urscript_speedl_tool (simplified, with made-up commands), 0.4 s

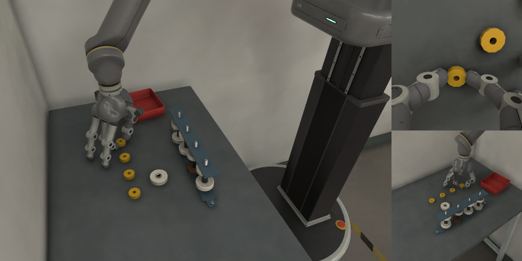R -218 606 688, 0 100 0, -53 0 -85, 22, tips 0 -24 175, 30 95 177, 0 21 178, -30 95 177. Base. Camera 629, 2 63 77, 100 -2 0

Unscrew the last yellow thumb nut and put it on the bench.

speedl(in_tool([-0.002, 0.001, -0.007, 0.00, 0.00, 0.00]), a=5)
rq_move(204)
set_thumb([0.000, -0.039, 0.010])
set_index([0.000, 0.000, 0.000])
set_middle([0.000, 0.050, 0.015])
set_ring([0.000, 0.000, 0.000])
set_base([0.000, 0.000, 0.000])
